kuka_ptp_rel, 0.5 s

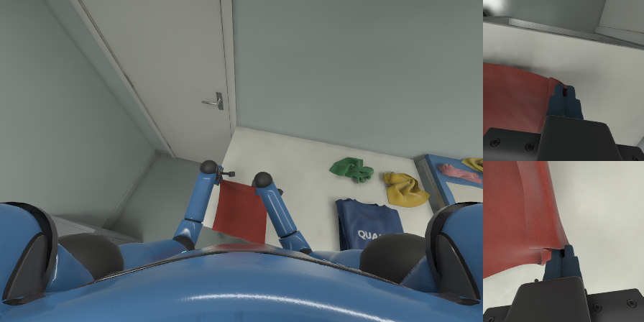R joints -22 -4 103 -9 -87 -54, 448 -103 941, 25 -6 -97, 93 -24 26, 5. L joints -12 3 95 1 -83 88, 506 122 941, 26 -7 -96, 93 -24 27, 4. Torso joints 844. Base. Head 0 57. Camera 103 0 1756, 54 0 -84, 0 -100 0

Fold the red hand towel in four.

R: PTP_REL {A1 0.28, A2 0.40, A3 -0.63, A4 0.14, A5 0.12, A6 -0.24}
R: GRIP(3.2)
L: PTP_REL {A1 0.02, A2 0.48, A3 -0.78, A4 0.01, A5 0.13, A6 -0.02}
L: GRIP(1.5)
SET_base({forward 4.7, left -1.2, turn_left -0.01})
